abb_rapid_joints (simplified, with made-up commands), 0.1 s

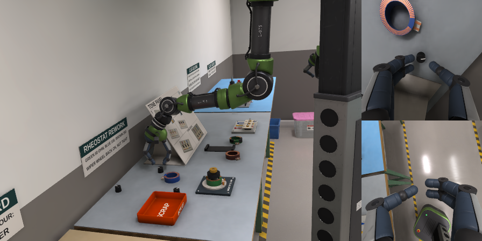R joints 65 -9 117 47 -84 78, 342 -558 230, 31 -40 -86, -85 -52 -7, 13, tips 0 -16 130, 12 14 131, -12 14 130. L joints 36 -4 88 -16 -46 -155, 405 479 51, 0 0 -100, 60 80 0, 29, tips 0 24 145, 12 -23 146, -12 -23 147. Torso joints 836. Base. Camera -673 1132 572, 78 -56 -28, -61 -79 -9
T_ROB_R: MoveAbsJ [65.3,-9.4,116.9,46.8,-84.3,78.3], v10, fine, tool0;
T_ROB_R: g_MoveTo 13.0;
T_ROB_R: Set_thumb [0.0,-15.7,129.6];
T_ROB_R: Set_index [11.5,14.4,130.9];
T_ROB_R: Set_middle [-11.5,14.5,130.4];
T_ROB_L: MoveAbsJ [35.6,-4.3,87.7,-15.7,-45.6,-155.4], v10, fine, tool0;
T_ROB_L: g_MoveTo 29.5;
T_ROB_L: Set_thumb [0.0,23.8,145.4];
T_ROB_L: Set_index [11.5,-22.5,146.4];
T_ROB_L: Set_middle [-11.5,-23.0,146.9];
Set_torso [835.9];
Set_base [0.0,0.0,0.0];

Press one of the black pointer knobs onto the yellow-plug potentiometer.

T_ROB_R: Set_thumb [0.0,-15.8,129.7];
T_ROB_R: Set_index [11.5,14.8,130.9];
T_ROB_R: Set_middle [-11.5,14.3,130.4];
T_ROB_L: MoveAbsJ [35.7,-4.2,87.7,-15.6,-45.6,-155.6], v10, fine, tool0;
T_ROB_L: g_MoveTo 30.0;
T_ROB_L: Set_thumb [0.0,24.3,145.2];
T_ROB_L: Set_index [11.5,-22.9,146.4];
T_ROB_L: Set_middle [-11.5,-23.2,147.1];
Set_base [0.0,-0.1,0.0];
